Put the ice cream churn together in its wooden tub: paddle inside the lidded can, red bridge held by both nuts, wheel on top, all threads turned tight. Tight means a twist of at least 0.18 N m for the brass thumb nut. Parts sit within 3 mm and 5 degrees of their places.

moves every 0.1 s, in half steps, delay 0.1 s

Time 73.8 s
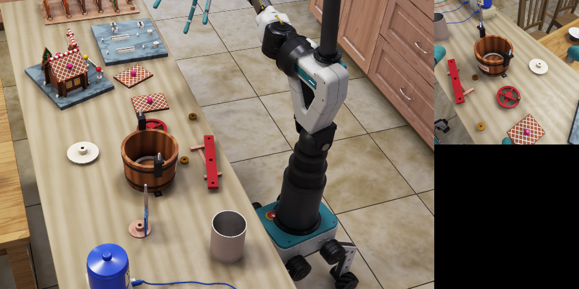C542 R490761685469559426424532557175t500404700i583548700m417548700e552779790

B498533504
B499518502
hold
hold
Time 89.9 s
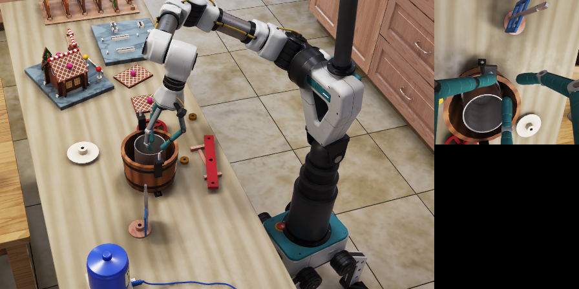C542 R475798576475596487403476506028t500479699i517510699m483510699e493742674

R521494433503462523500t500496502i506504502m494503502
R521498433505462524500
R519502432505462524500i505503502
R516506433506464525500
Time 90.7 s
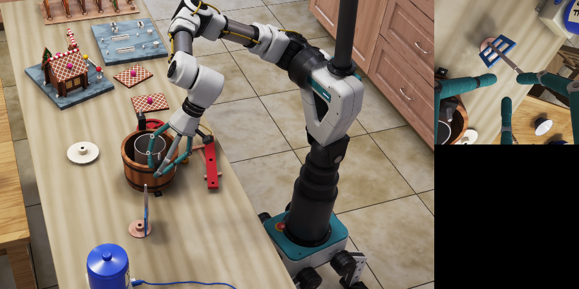C542 R478800552458588478420452464032t500478700i519511700m481511699e498740657

R492526479
R495512492
hold
R503498499
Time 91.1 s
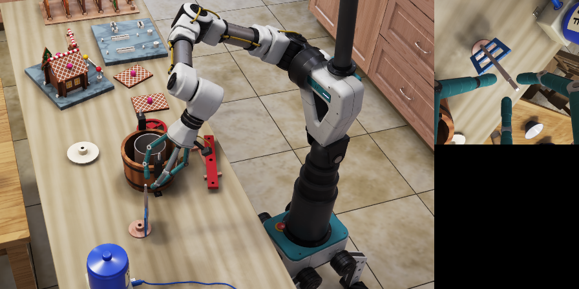C542 R476805548455587477423450460032t500478700i519511700m481511699e498742653

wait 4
R503498499
hold
hold
R495512497
R490526494
R483540490
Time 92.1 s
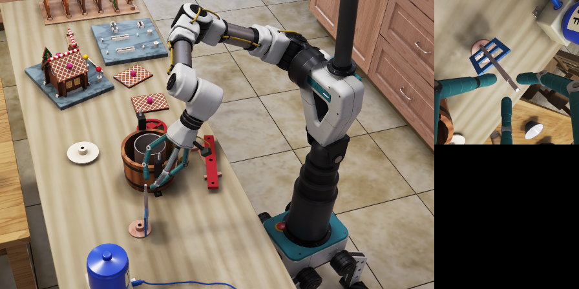C542 R475806547455586477423450461032t500478700i519511700m481511699e498743653

R481542489e494520490
R484538488
R486530492
R494518494
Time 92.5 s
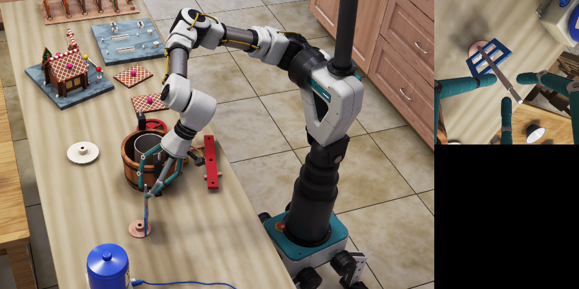C542 R472813546456587477423450461032t500478700i519511700m481511699e497746651

R497508498
hold
hold
R503498499t500503500i497498500m502499500
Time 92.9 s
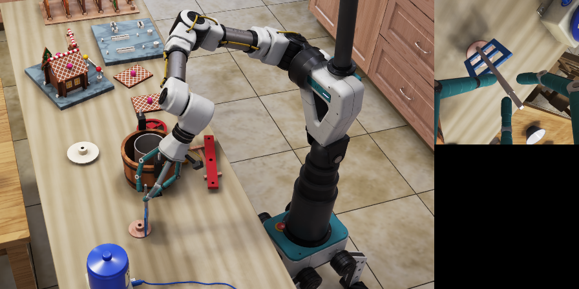C542 R471815545455586477423450461032t500478700i519511700m481511699e496747651

R503500499t500505500i495497500m504498500
Rt500505500m504498500
R503502499t500505500i495497500m504498500
Rt500505500i495497500m504498500
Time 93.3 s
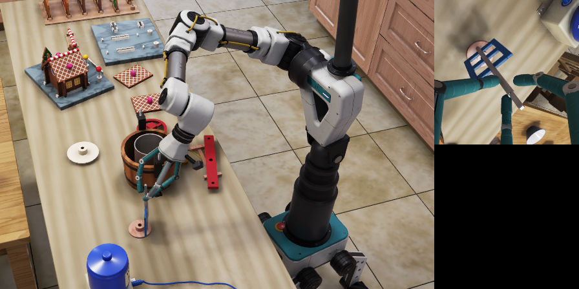C542 R471816545455586477423450461022t500483700i515508700m485509699e496747651

Rt500505500i495497500m504498500
Rt500505500i495497500m504498500
Rt500505500i495497500m504497500
Rt500505500i495497500m504497500
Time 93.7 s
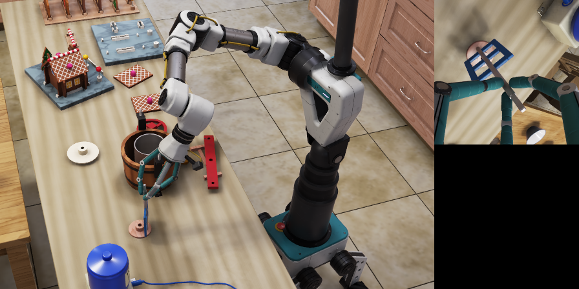C542 R471816545455586477423450461010t500489700i509505700m489507700e496748651

Rt500502499i497498499m502499499
Rt500505497i492495496m508496496
Rt500509496i487492493m513493494
Rt500511496i486492493m514492494
Ri486493494
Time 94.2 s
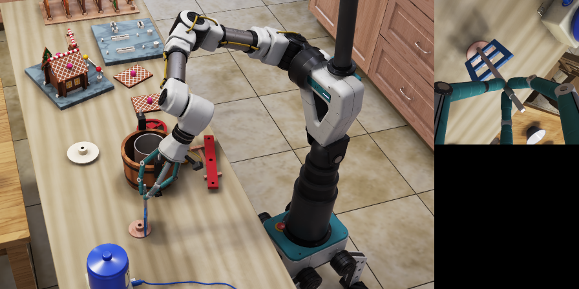C542 R471816545455587477423450461006t500491699i507503699m490506699e496748651

Ri487494494
Rm514493494
hold
hold
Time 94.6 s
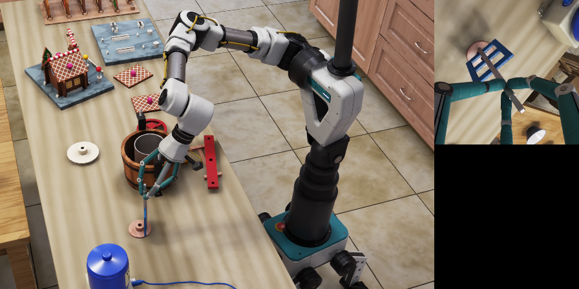C542 R471816545456587477423450461005t500492699i507503699m490505699e496748651

R504478500
R504460500
R503434502
R504422509501498498500
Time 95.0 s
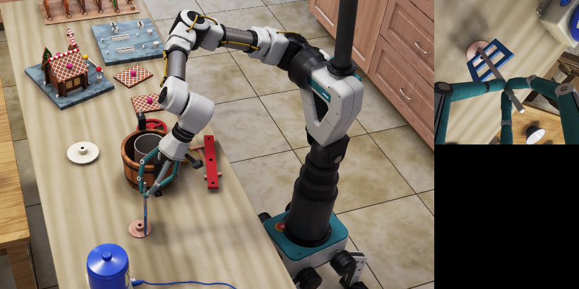C542 R471813545456587477423450461005t500492699i507503699m490506699e497746651

R503402523501494498500
R500388539504490498500t500509497i486495495
R499382557504484498500
R498384571505482496500
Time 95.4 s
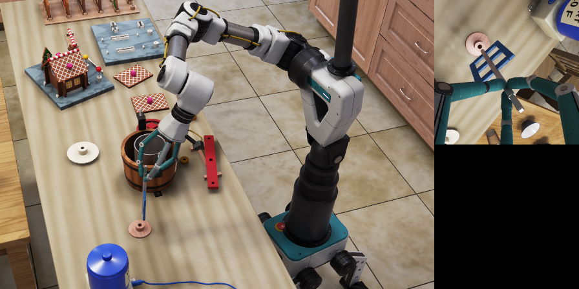C542 R471798549457587476424451458005t500492699i507503699m490506699e498741655

R497394584505480496500
R498404594505480496500
R498416606503480495500
R497430615503480495500i485495494
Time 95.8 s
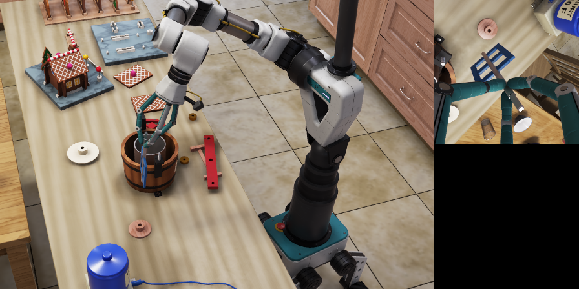C542 R470779562462589474428454448005t500492699i507504699m491506699e497735668

R495452622503480495500e494504613
R496474625505480496500
R498498617505484496500
R499518604502488497500
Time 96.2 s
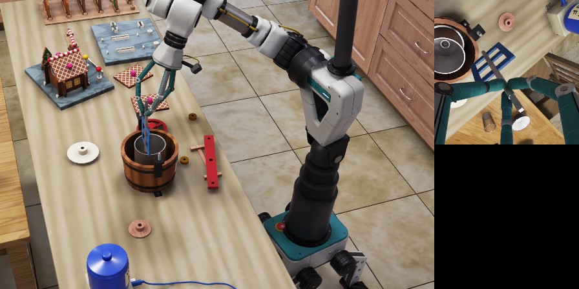C542 R469770584468590470434457439005t500492699i507504699m490506699e496735688

R500528574502492497500
R501528549
R503516523
hold
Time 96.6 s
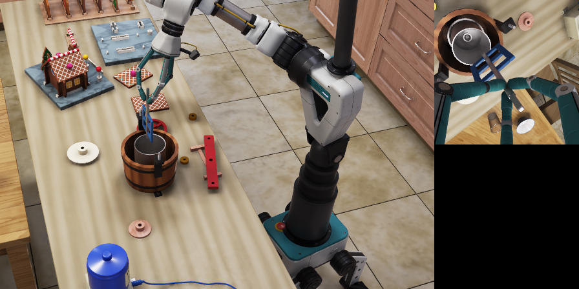C542 R469774599472591469437458434005t500492699i507504699m490506699e496741703

hold
hold
R505510508500504500500
R507524516500506500500
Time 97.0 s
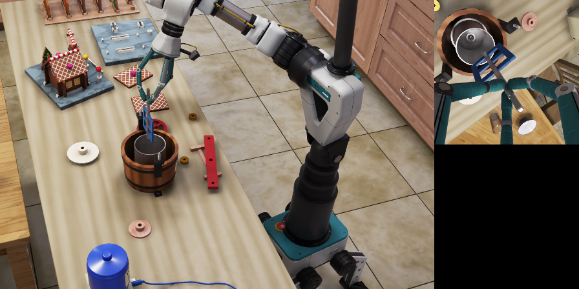C542 R469775600472591470437459434005t500492699i507504699m490506699e496742704

R507542516499508502500
R507550511497508501500
R504554505
R503550502500504500500
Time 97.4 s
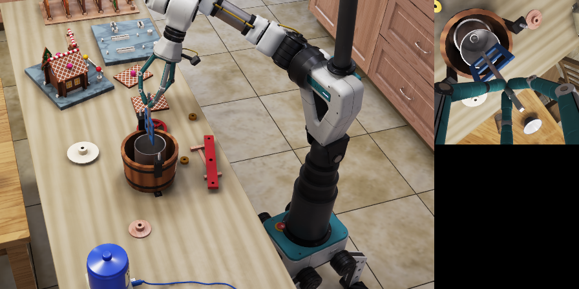C542 R469782603470591470435458437005t500492699i507504699m490506699e495745707

R504546500
R503546499t500508497i484495493m515493494e496520514
R504554498e495524516
R503562499e495526516
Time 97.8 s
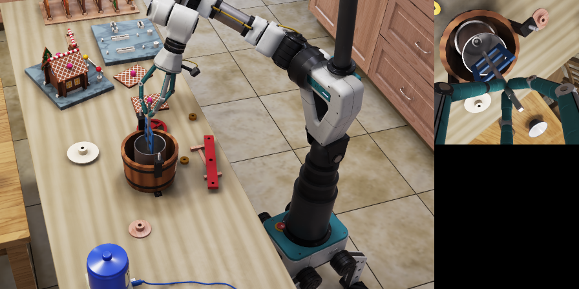C542 R469791603470591471433458438005t500492699i507504699m490506699e494749709

R504568500e494530518
R504566500
R504552500
R504540498
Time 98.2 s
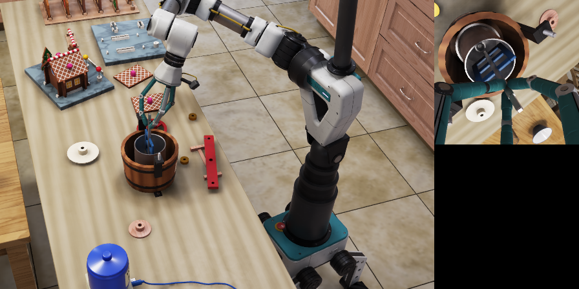C542 R469803603470591471433458438005t500492699i507504699m490506699e493753711

R504528498
R503526499
R503524499
R503522499
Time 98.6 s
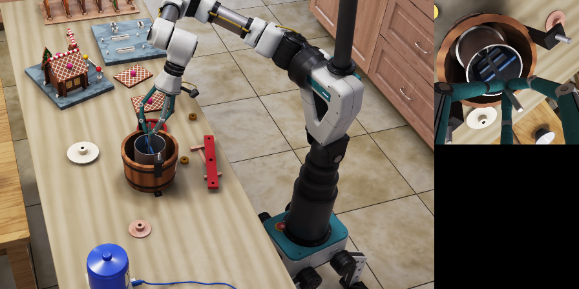C542 R469810603470591471433458438005t500492699i507504699m490506699e492756712

R503512499
hold
hold
hold
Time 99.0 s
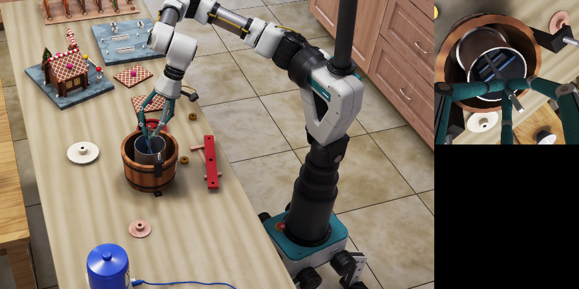C542 R469813603470591471434458438005t500493698i507504699m490506699e492757712

Rt500507498i484496494
hold
Rt500503499i492498497m508496497
Rt500500499i500499500m501500500
Rt500499500i501500500m499500500
R503496499t500499500i501501500m499500500
Rt500498500i501501500m499501500
Rt500497500i502501500m498501500
Rt500496500i503502500m497502500
Rt500496500i504502500m498501500
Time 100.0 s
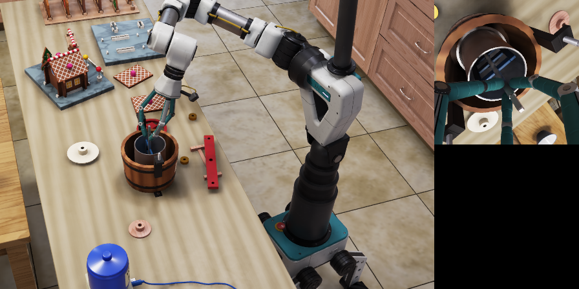C542 R469813603470591471433458438012t500489699i510506699m487508699e492757712

Rt500497501
Rt500498501i502501500
R504488498t500493501i506503500m496502500
R503472499
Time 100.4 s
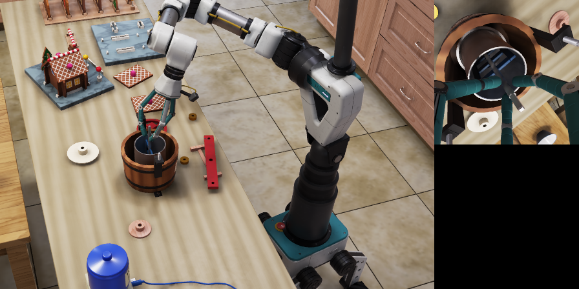C542 R469813603470591471433458438019t500485699i513508699m486509699e492757712

R502446501
R498420508
R482414522498506503500t500496500i504502500m496502500e514474515
R456428546496516511500t500493500i506504500m494503500e521482540
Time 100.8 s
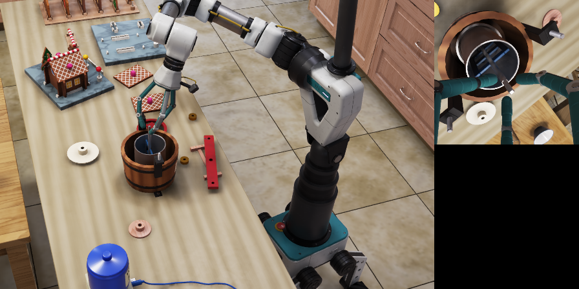C542 R468803604470591471433458438030t500479700i519511699m482511699e493755712

R436452565493528517500i505503500
R427474573489534519500
R423498571488538516500
R419516563485540514500
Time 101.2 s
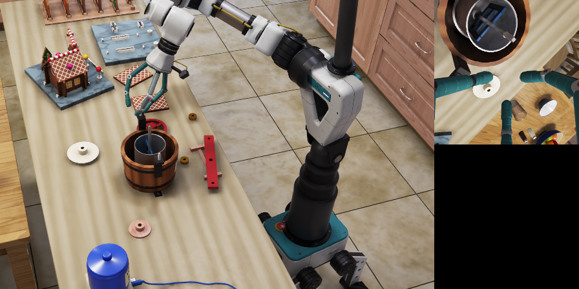C542 R456795615457586472429449452043t500472700i524514700m476514699e496753719

R414534556485542510500
R411552545484542504500
R412570532484542495500e497530510
R415582517484542491500
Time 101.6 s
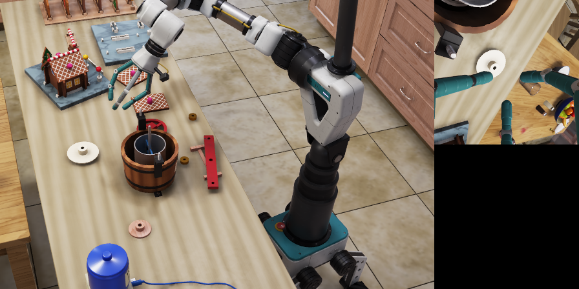C542 R440802625447581476422442476043t500472700i524514700m476514699e498758726

R423586505486540485500
R430586496488538481500
R438586491489536475500
R443584487493534473500
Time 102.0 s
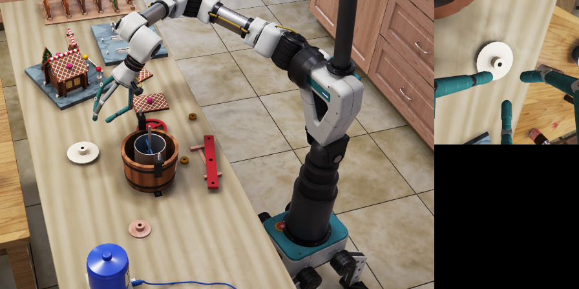C542 R426818626451585482413450501043t500472700i524514700m476514699e495763723

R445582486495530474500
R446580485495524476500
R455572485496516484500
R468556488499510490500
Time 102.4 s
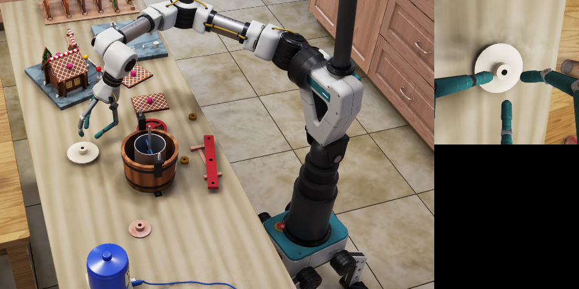C542 R416833624463592487408465519043t500472700i524514700m476514699e490767712

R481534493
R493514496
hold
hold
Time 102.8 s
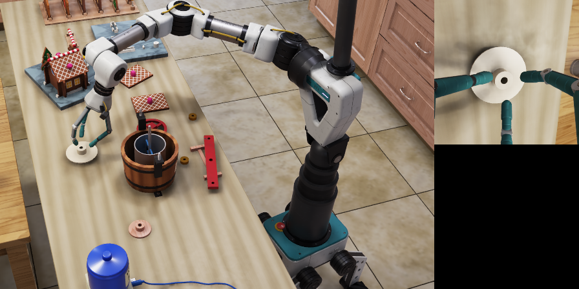C542 R412840623465593488408468522043t500472700i524514700m476514699e488771706

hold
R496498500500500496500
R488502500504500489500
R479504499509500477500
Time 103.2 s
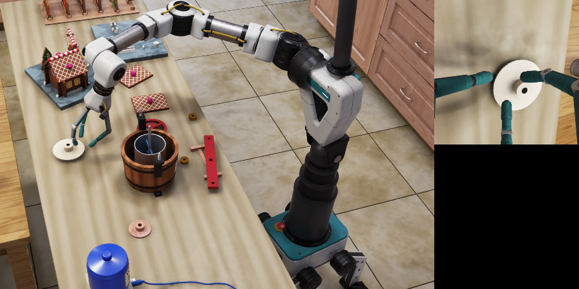C542 R412840623466593488407469521043t500472700i524514700m476514699e488771706

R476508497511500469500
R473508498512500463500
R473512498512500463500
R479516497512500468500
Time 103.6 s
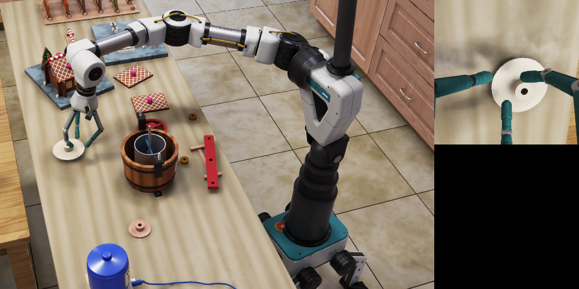C542 R408842624485599494403486520043t500472700i524514700m476514699e485772692

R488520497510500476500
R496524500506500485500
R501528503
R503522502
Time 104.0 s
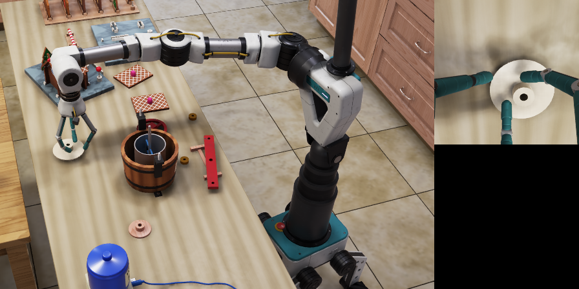C542 R406846624500600499402500519043t500472700i524514700m476514699e485776670

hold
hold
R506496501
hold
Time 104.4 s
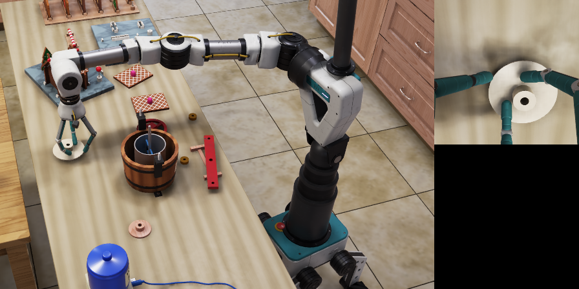C542 R406849624500600500402500519043t500472700i524514700m476514699e485778668

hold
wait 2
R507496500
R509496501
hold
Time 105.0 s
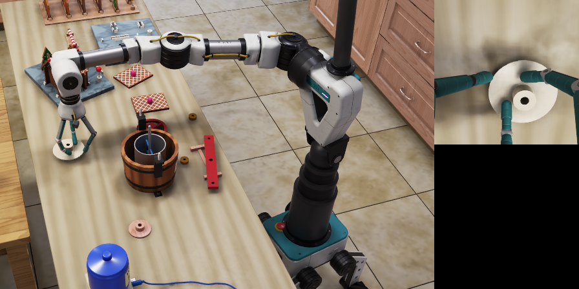C542 R406849624500600500402500519043t500472700i524514700m476514699e485778668

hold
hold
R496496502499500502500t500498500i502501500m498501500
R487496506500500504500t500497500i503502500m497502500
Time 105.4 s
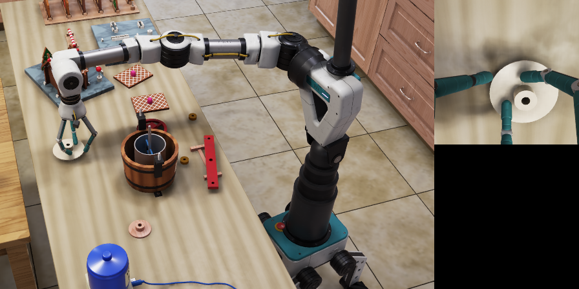C542 R406849624500600500402500519043t500472700i524514700m476514699e485777669

R482498508498500508500m497502500
R479498508497500510500
R481496509498500508500
R482496508499500506500
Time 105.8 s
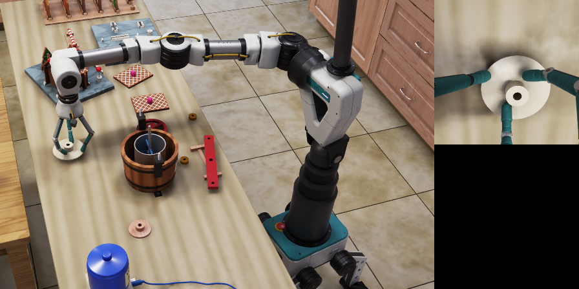C542 R402849625496600499402497519050t500469700i527516700m473516700e485778668

R492498502500500504500
R501498503
hold
hold
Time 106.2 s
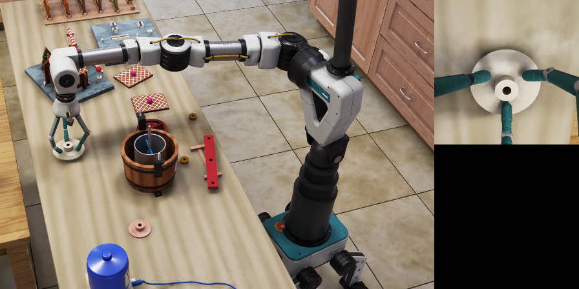C542 R399849626494600498402494519050t500469700i527516700m473516700e485778666

R506496501
hold
hold
Rt500504500i497498500m502498500
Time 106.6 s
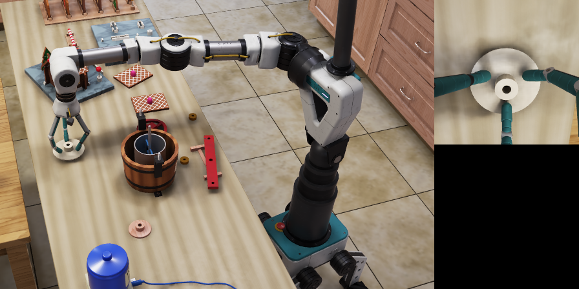C542 R399849626494600498402494519050t500469700i527516700m473516700e485778666

Rt500509500i493496500m507496500
Rt500513500i490494500m510494500
Rt500511500i490494500m510494500
Ri496497500m504498500
